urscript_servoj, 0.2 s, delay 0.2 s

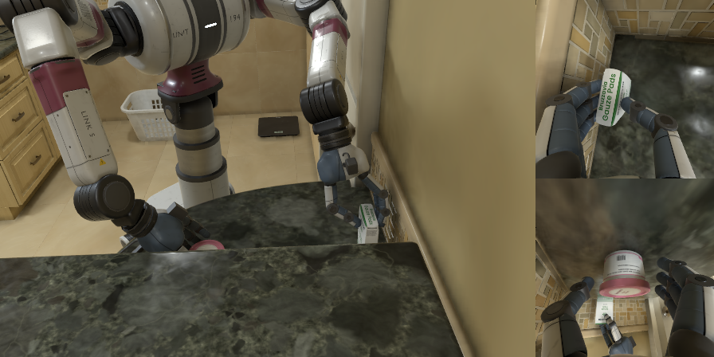R joints 127 32 -10 96 -137 40 -48, 517 -342 40, 21 56 -81, -94 34 0, 92, tips 0 -55 145, 23 54 147, 0 54 147, -23 54 147. L joints 98 -10 60 50 -88 -50 115, 701 -106 84, 47 -13 -87, -61 -76 -22, 22, tips 0 3 141, 23 -37 147, 0 -37 147, -23 -37 147. Torso joints 256. Camera 1075 -673 626, -62 56 -55, 70 71 -6
servoj([2.2156, 0.5544, -0.1680, 1.6680, -2.3909, 0.7038, -0.8428]) # right
rq_move(70) # right
set_thumb([0.000, -0.055, 0.145]) # right
set_index([0.023, 0.054, 0.147]) # right
set_middle([0.000, 0.054, 0.147]) # right
set_ring([-0.023, 0.054, 0.147]) # right
servoj([1.7036, -0.1756, 1.0536, 0.8737, -1.5443, -0.8700, 2.0013]) # left
rq_move(210) # left
set_thumb([0.000, 0.003, 0.141]) # left
set_index([0.023, -0.037, 0.147]) # left
set_middle([0.000, -0.037, 0.147]) # left
set_ring([-0.023, -0.037, 0.147]) # left
set_torso([0.256])

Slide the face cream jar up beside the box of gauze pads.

rq_move(124) # right
set_thumb([0.000, -0.042, 0.145]) # right
set_index([0.023, 0.040, 0.147]) # right
set_middle([0.000, 0.038, 0.147]) # right
set_ring([-0.023, 0.038, 0.147]) # right
rq_move(240) # left
set_thumb([0.000, -0.001, 0.139]) # left
set_index([0.023, -0.033, 0.147]) # left
set_middle([0.000, -0.033, 0.147]) # left
set_ring([-0.023, -0.033, 0.147]) # left
